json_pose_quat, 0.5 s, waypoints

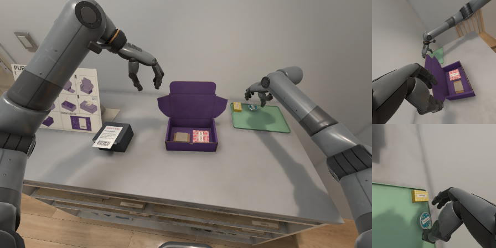R 765 -327 939, 19 -27 -94, 79 61 -1, 68, tips 17 4 124, 27 89 125, 6 90 125, -16 90 121. L 565 159 1131, 0 0 -100, -37 93 0, 40, tips 17 -18 124, 26 -74 125, 6 -75 125, -15 -75 121. Base. Camera 131 4 1386, 70 4 -71, 5 -100 0
{"right": {"position": [0.765, -0.327, 0.939], "rotation": [0.148, 0.433, 0.886, -0.079], "gripper": 0.068, "thumb": [0.017, 0.004, 0.124], "index": [0.027, 0.089, 0.125], "middle": [0.006, 0.090, 0.125], "ring": [-0.016, 0.090, 0.121]}, "left": {"position": [0.565, 0.159, 1.131], "rotation": [0.000, 0.188, -0.982, 0.000], "gripper": 0.040, "thumb": [0.017, -0.018, 0.124], "index": [0.026, -0.074, 0.125], "middle": [0.006, -0.075, 0.125], "ring": [-0.015, -0.075, 0.121]}, "base": [0.000, 0.000, 0.000]}

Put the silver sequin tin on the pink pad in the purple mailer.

{"right": {"position": [0.793, -0.339, 0.935], "rotation": [0.179, 0.404, 0.893, -0.083], "thumb": [0.016, 0.004, 0.124], "index": [0.028, 0.089, 0.125], "ring": [-0.017, 0.090, 0.121]}, "left": {"rotation": [0.001, 0.188, -0.982, 0.001], "thumb": [0.017, -0.019, 0.124]}}
